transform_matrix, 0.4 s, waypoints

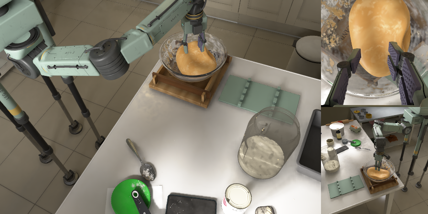R 643 429 151, 2 2 -100, 63 78 2, 50. Base. Camera 1069 -302 912, -39 45 -81, 81 58 -6
matrix: -0.780 0.626 0.015 0.643 0.626 0.780 0.017 0.429 -0.001 0.023 -1.000 0.151; gripper: 0.050
base: 0.000 0.000 0.000

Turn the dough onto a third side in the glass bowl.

matrix: -0.779 0.626 0.035 0.611 0.626 0.778 0.038 0.384 -0.003 0.052 -0.999 0.168; gripper: 0.104
base: 0.000 0.000 0.001
